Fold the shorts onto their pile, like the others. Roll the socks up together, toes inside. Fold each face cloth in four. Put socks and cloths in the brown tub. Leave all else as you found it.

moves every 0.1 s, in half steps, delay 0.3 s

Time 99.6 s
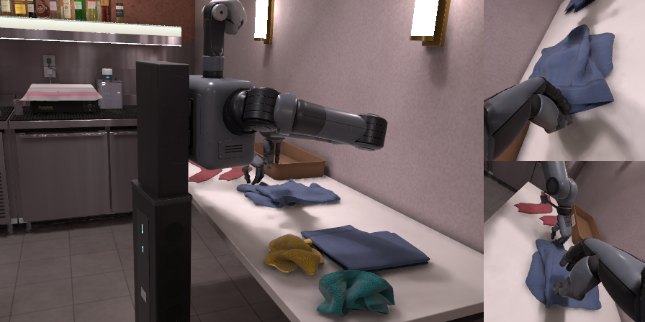C514 R527597635501600500500500600036t517521624i526573625m506573624r485573621e585549539 L514633688497599510408493538006t517465623i525442625m506442625r486441621e422531692

L500504500
L500504500
hold
L500502500
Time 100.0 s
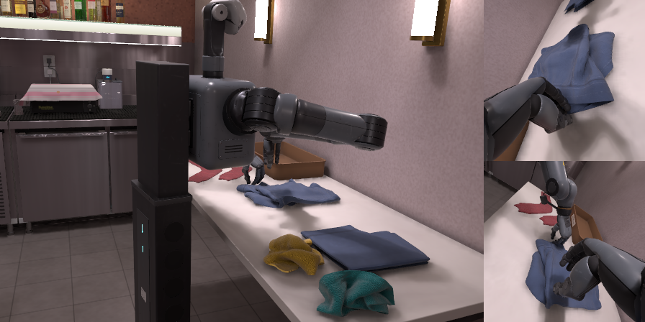C514 R527597635501600500500500600036t517521624i526573625m506573624r485573621e585549539 L514634689496599510408493538006t517465623i525442625m506442625r486441621e422532692

L500504500
hold
L498504501
hold
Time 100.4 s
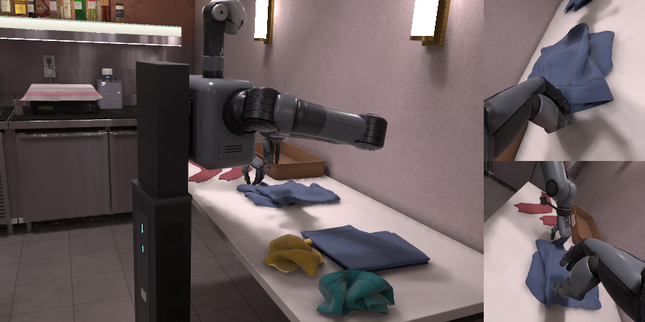C514 R527597635501600500500500600036t517521624i526573625m506573624r485573621e585549539 L514634689497599510408493538006t517465623i525442625m506442625r486441621e422533692

hold
L501502502
L505502506
L510502511
L513502513
L514502515
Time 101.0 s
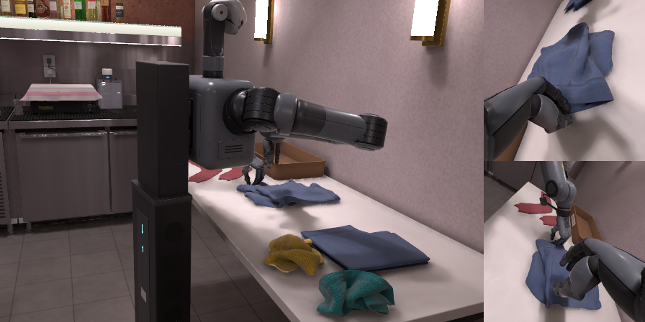C514 R527597634501600500500500600036t517521624i526573625m506573624r485573621e584549539 L514634689497599510408493539006t517465623i524442624m506442625r486441621e422533692

L516502514i500498501
L515502512
L516502510i500497501
L516502510
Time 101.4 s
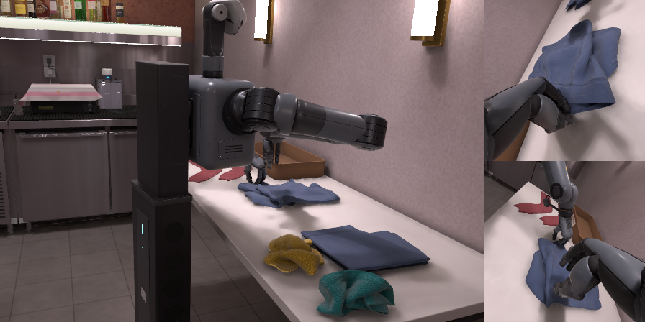C514 R527597634501600500500500600036t517521624i526573625m506573624r485573621e585549539 L516635691497599510408493539006t517465623i524443624m506442625r486441621e423536693

L518502509
L518502509i500496501
L518502509
L518502509
